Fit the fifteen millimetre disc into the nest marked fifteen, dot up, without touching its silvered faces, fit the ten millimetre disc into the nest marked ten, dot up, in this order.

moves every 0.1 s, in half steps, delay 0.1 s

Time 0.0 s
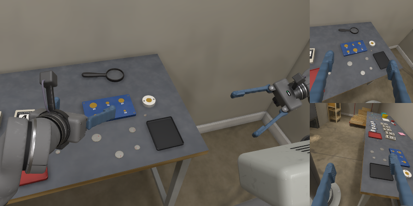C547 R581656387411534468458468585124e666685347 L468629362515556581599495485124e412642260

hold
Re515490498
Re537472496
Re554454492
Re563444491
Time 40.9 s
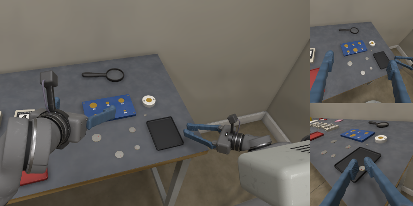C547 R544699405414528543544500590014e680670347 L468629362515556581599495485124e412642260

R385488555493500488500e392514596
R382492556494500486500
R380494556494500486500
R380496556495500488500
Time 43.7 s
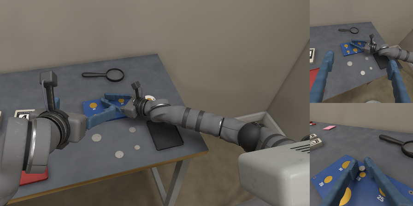C547 R466707443414527542544500590014e595672378 L468629362515556581599495485124e412642260

hold
hold
hold
hold
hold
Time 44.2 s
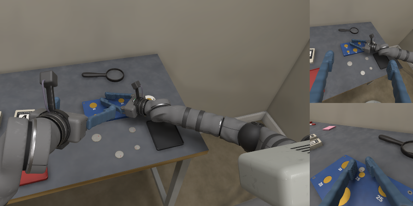C547 R466706443414527543544500590020e595672378 L468629362515556581599495485124e412642260

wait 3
R497500497
R494498498
R491498502
R486498506
R485498510
R483498510500500500480
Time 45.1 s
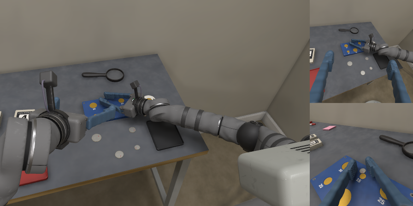C547 R465706444414528542544500590020e594671379 L468629362515556581599495485124e412642260

R487500509
hold
R496500501
hold
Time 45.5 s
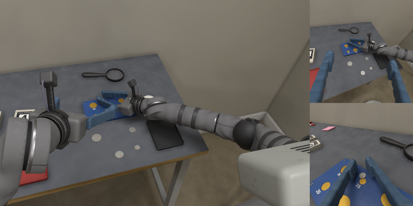C547 R462706445414527542544500590020e590669379 L468629362515556581599495485124e412642260

hold
R500502500
R502502501
R504504499
R507504498
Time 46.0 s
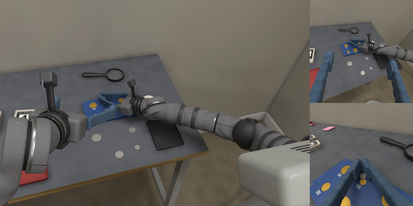C547 R462706445414528542544500590000e590669379 L468629362515556581599495485124e412642260

R507502496
R508502494
R510500494
R510500494
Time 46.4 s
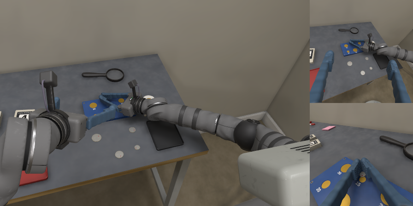C547 R463707444414528542544500590000e591670379 L468629362515556581599495485124e412642260

R510500494
R510500494
hold
R505502497
